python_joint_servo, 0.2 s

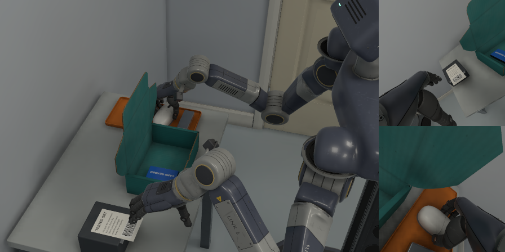R joints 27 38 -36 87 10 -83 16, 590 -228 28, -1 -5 -100, 100 -9 0, 50, tips 15 12 124, 21 78 125, 4 76 125, -13 73 121, -28 74 109. L joints 77 72 -53 118 69 -98 26, 418 327 210, 0 0 -100, -100 0 0, 96, tips 15 12 123, 21 -106 124, 4 -106 125, -13 -107 122, -28 -104 102. Torso joints 458. Base. Camera 184 1006 1121, 19 -72 -66, -96 -26 1
right.servo_j([0.466, 0.660, -0.625, 1.524, 0.177, -1.446, 0.280])
right.gripper.move(0.050)
right.move_thumb(0.015, 0.012, 0.124)
right.move_index(0.021, 0.078, 0.125)
right.move_middle(0.004, 0.076, 0.125)
right.move_ring(-0.013, 0.073, 0.121)
right.move_little(-0.028, 0.074, 0.109)
left.servo_j([1.341, 1.249, -0.925, 2.061, 1.204, -1.717, 0.453])
left.gripper.move(0.096)
left.move_thumb(0.015, 0.012, 0.123)
left.move_index(0.021, -0.106, 0.124)
left.move_middle(0.004, -0.106, 0.125)
left.move_ring(-0.013, -0.107, 0.122)
left.move_little(-0.028, -0.104, 0.102)
torso.move(0.458)
base.move(0.000, 0.000, 0.000)

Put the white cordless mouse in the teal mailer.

right.servo_j([0.462, 0.671, -0.621, 1.527, 0.185, -1.467, 0.280])
right.gripper.move(0.035)
right.move_thumb(0.017, 0.036, 0.121)
right.move_index(0.021, 0.065, 0.123)
right.move_middle(0.004, 0.069, 0.124)
right.move_ring(-0.013, 0.072, 0.121)
right.move_little(-0.028, 0.072, 0.109)
left.servo_j([1.339, 1.251, -0.924, 2.060, 1.205, -1.718, 0.454])
